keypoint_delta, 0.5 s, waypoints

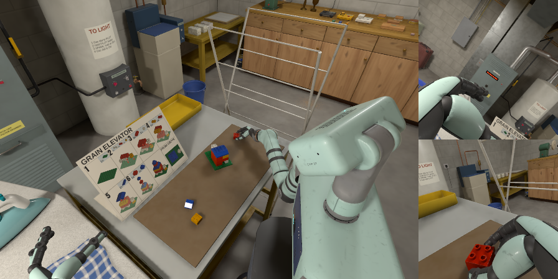R 140 868 976, -81 58 11, 13 0 99, 22, tips 13 15 105, 13 63 106, 5 37 62. L -240 398 194, 7 13 99, 100 -3 -7, 81, tips 13 10 103, 18 -89 104, 3 -89 105. Base. Camera 893, -1 68 74, 100 1 0

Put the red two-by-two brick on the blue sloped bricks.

R500500501503500518497500479t501512498i501485497m500500497 L500501500500498500500499500 B500500500
